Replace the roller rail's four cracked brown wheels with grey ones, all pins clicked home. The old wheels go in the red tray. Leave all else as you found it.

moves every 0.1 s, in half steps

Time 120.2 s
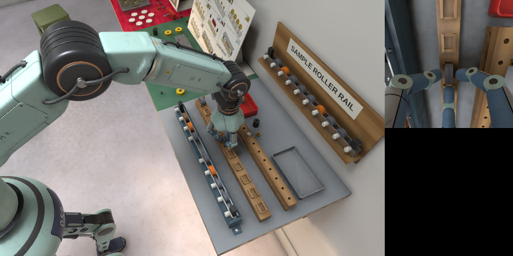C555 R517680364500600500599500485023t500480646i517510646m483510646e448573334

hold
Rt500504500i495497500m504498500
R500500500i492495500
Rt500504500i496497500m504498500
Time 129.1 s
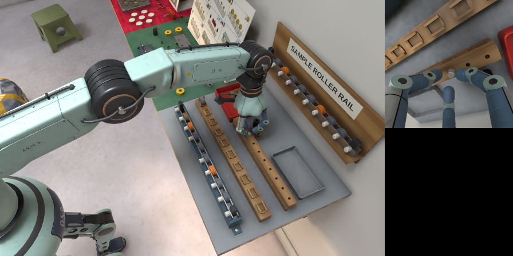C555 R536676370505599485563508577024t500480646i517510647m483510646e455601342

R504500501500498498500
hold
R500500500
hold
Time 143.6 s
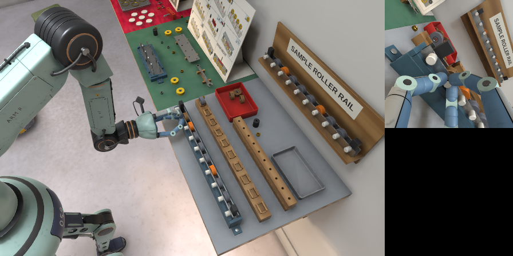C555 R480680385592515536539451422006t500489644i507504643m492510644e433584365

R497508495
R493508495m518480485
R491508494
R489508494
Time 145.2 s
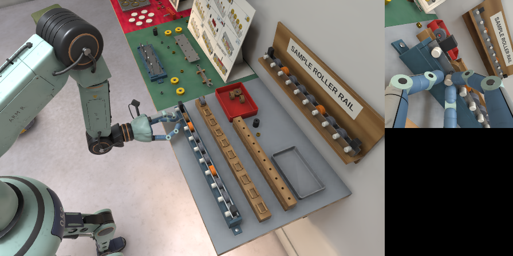C555 R476681383592516536539450422016t500483645i511507643m486511645e432585367

Rt500501502i502501504m500497502
hold
Rm501497501
Rt500504501i497498501m504496500
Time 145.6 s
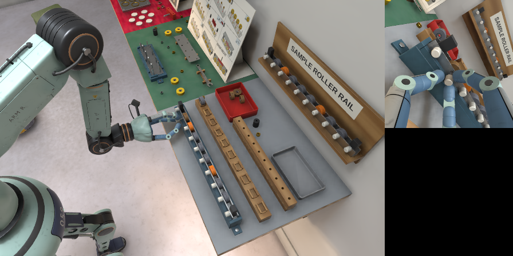C555 R477681383592516536539450422016t500484647i513508647m486509647e432585367

Rt500505500i496497500m505497500
Rt500505500i495497500m505497500
Rt500501499i498499499m502499499
Rt500506497i492495495m508495495
Rt500511494i486492491m513492491
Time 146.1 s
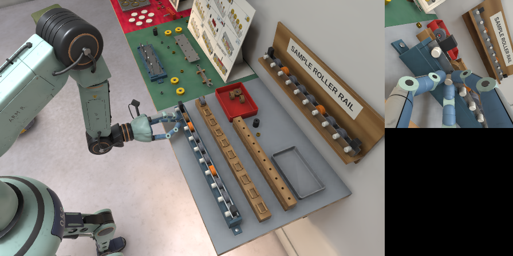C555 R476681383592516536539450422010t500487647i511506647m488507647e432585367

Rt500514493i483490489m517490489
R500500500
hold
hold
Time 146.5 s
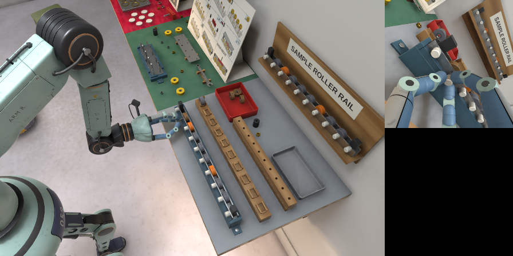C555 R477681383592516536539450422008t500488646i510506646m489506646e432585367

R496500499
R491500496
R485500493
R485500493
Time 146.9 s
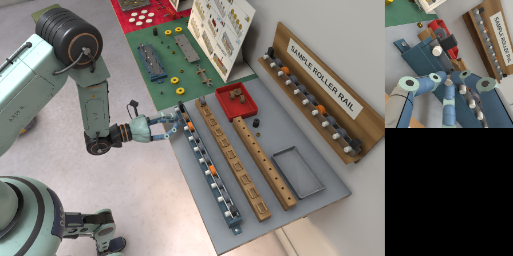C555 R475681382592516536539450422008t500488646i510506646m489506646e431585367

R483500493
R483500495
R488500498
hold
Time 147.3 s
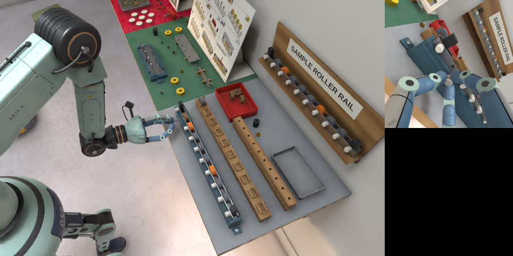C555 R471681381592516536539450422008t500488646i510506646m489506646e430586369

hold
hold
R499484496488496508500
R497468491479492517500
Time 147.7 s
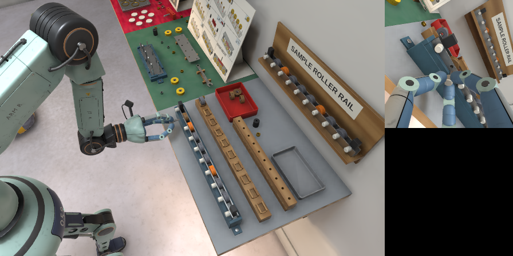C555 R471679381590522537543448426008t500488646i510506646m489506646e430582367

R502460490474490520500
R508462491472488519500
R518464493470486519500
R527468497470484519500
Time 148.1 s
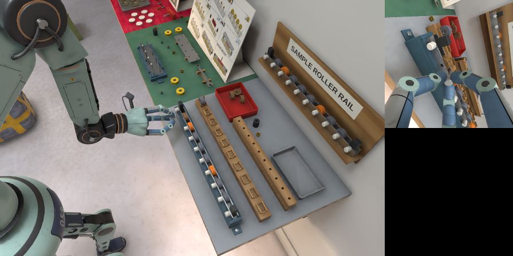C555 R474671379582542538557441443008t500488646i510506646m489506646e426561354

R535472496470482519500
R540478495471482517500
R544482494471482515500
R548484494471480515500
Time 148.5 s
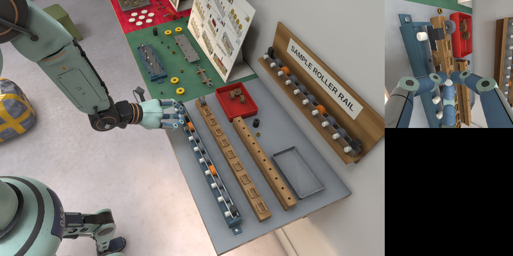C555 R482668378571559538570438465008t500488646i510506646m489506646e422547340

R550488495471480515500
R552492493471480515500
R554494491471478515500
R556496492471478515500
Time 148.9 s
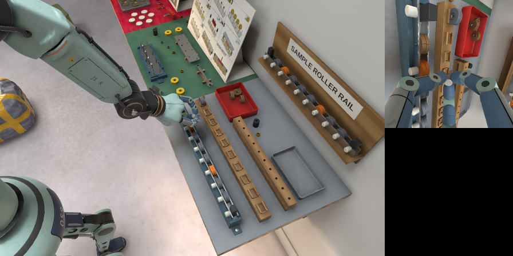C555 R494666377558574534580441490008t500488646i510506646m489506646e422543332

R556498492471478513500
R558500492471476513500
R557502490471478513500
R557502490473478513500
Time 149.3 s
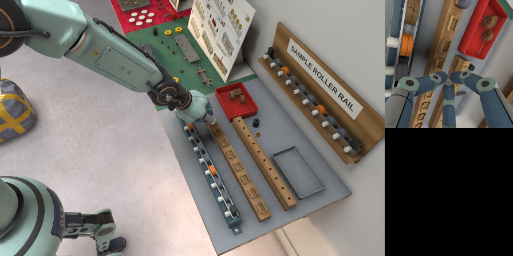C555 R506667375545586525585451517008t500488646i510506646m489506646e427546331

R557502490475478514500
R556502492475476514500i484492490m515490490
R556506492475478516500
R556506494475478516500
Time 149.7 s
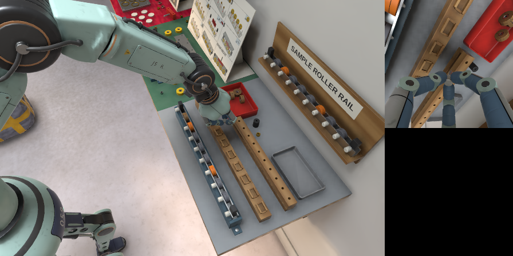C555 R518668373530594515585466540008t500488646i509506646m489506646e435554332

R556506494474478518500
R552508493474478518500
R550510495476478518500
R545508496476476518500
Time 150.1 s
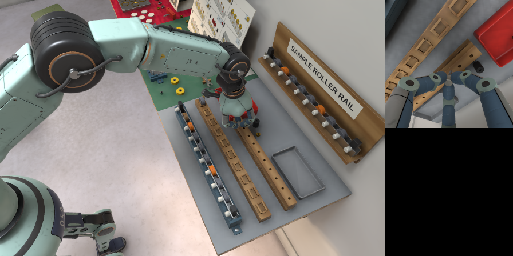C555 R529670371515599502580487559008t500488646i509506646m489506646e446570336

R541508495475476516500
R537508497476474512500
R529508497478472510500
R521508498481476507500
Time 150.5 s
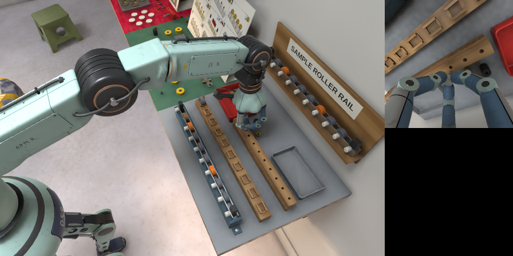C555 R535671370507599487566506575008t500488646i509506646m489506646e453592341

R513510498487486502500i485490490
R504510501
R502506500
R500502500500500500500
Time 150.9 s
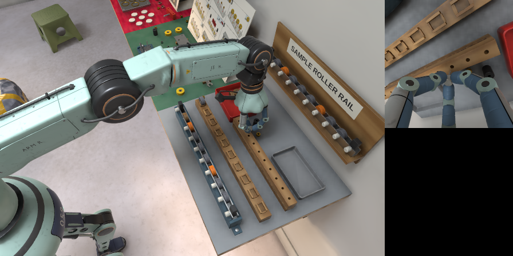C555 R536673369507598483563509577008t500488646i509506646m489506646e455600342

hold
hold
R500506502
R498510502
R498510500
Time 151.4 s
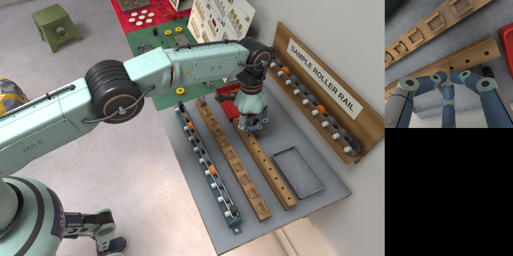C555 R536674370507598483563509577008t500488646i509506646m489506646e455600342

R500508500
R500510500
R500510500
R500510500
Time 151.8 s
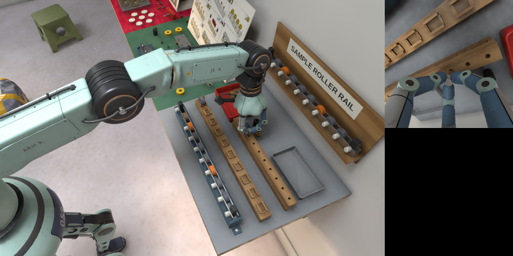C555 R536676370507598483563509577008t500488646i509506646m489506646e455601342

R500510500
R500506500
hold
hold
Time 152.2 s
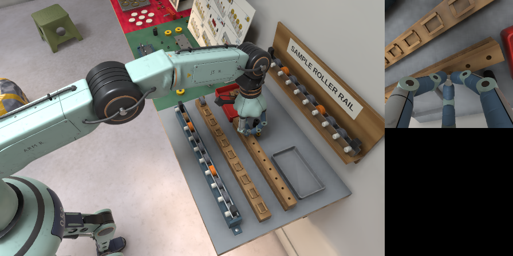C555 R536678370507598483563509577008t500488646i509506646m489506646e455601342

R500506500
R500512500
R500514500
R500512500t500510495i489493493m512493493
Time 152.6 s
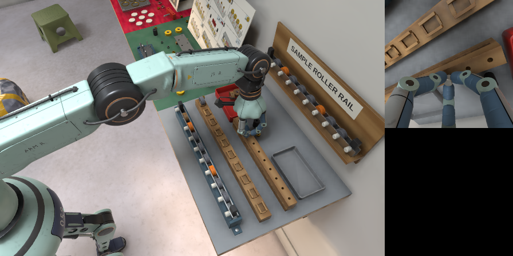C555 R536680370507598483563509577008t500488646i509506646m489506646e455602342

Rt500503499i496497498m504498498
Rt500499500i501501500m499500500
Rt500497500i503502500m497501500
Rt500495500i504502500m496502500
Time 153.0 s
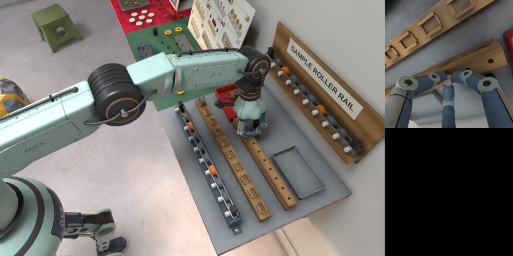C555 R536680370507598483563509577013t500486647i511507647m487507647e455603342

Rt500493500i507504500m494504500
Rt500495500i506503500m496503500
Ri504502500
R500498500
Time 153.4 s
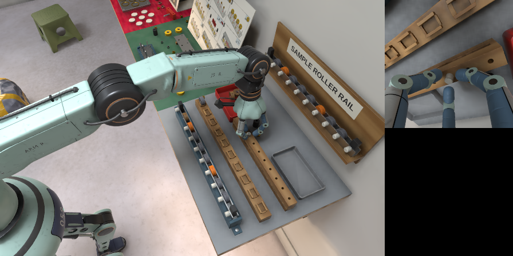C555 R536680370507598483563509577024t500480647i517510647m482510647e455603342

R500484500
R496466501
R481456507498510498500
R465456512499520494500
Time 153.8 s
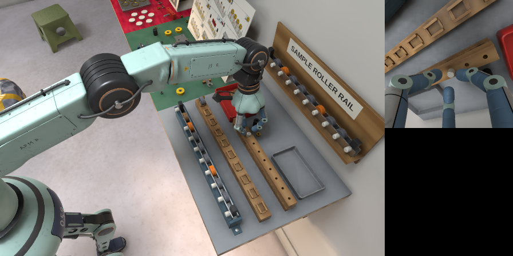C555 R534673371507598482567508574025t500480647i517510647m482510647e454596343

R454468518498528489500
R448484519498532489500
R445494521498532489500
R445498521498532489500
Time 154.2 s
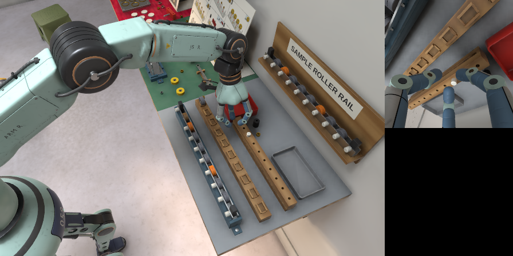C555 R522670375511597479583503556025t500480647i517510647m482510647e446580345

R445498521498532489500
R447498521498532489500
R445498521498534489500
R445500521500532490500
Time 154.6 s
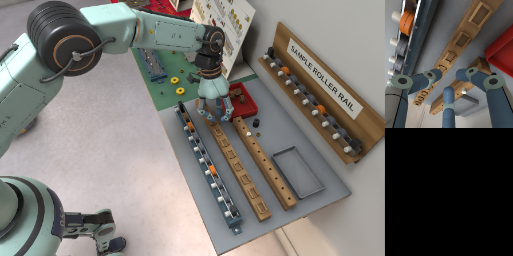C555 R510670379513596474594496534025t500480647i517510647m482510647e440572348

R445500521498532489500
R445500521498534489500
R447498521498532489500
R448500519498532489500
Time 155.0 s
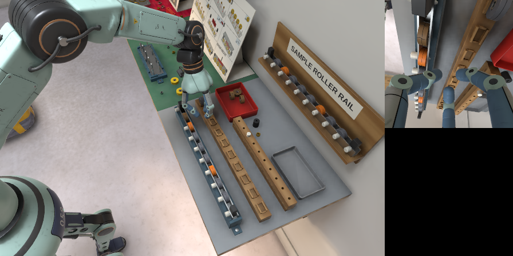C555 R498669383515594469599488510025t500480647i517510647m482510647e434567352

R446502519500532490500
R444504518500532490500
R450508509499524494500
R461512501499514496500
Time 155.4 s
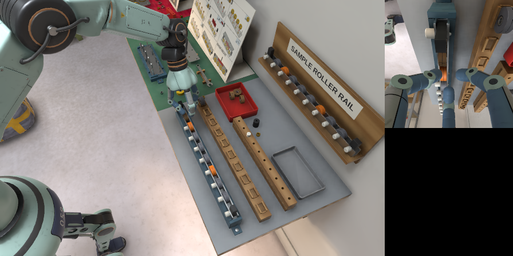C555 R487671386514593466598482490025t500480647i517510647m482510647e429564355

R480508500
hold
hold
hold
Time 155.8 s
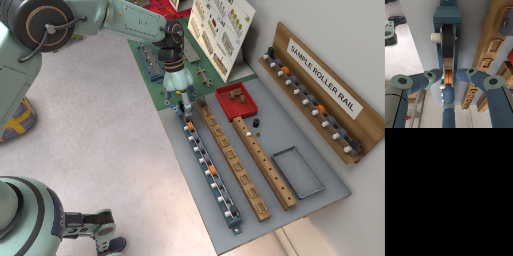C555 R485671386514593465598481489025t500480647i517510647m482510647e428563355

R498510500t500503499i497498499m503498499
R498518502t500505498i494496497m506497497
R498518502t500502499i498498499m502499499
R500514502t500499501i501501501m499501501
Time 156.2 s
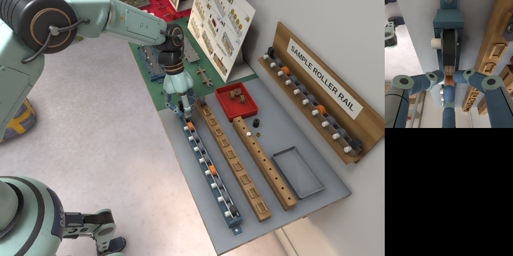C555 R485675386514593465598481489017t500483645i514508645m486508645e429565356

R500514500i503502502
R500512500
hold
R500502500
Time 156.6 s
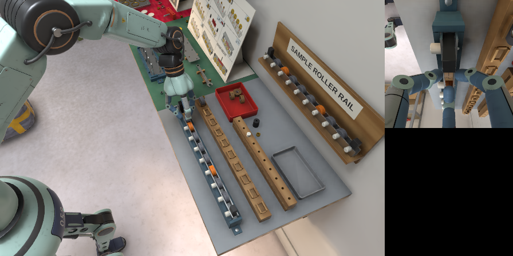C555 R485677386514593465598481489022t500481647i516510647m484510647e429566356

Rt500505500i496497500m504497500
hold
Rt500506500i498499500m504497500
Rt500499499i501500499m505497500
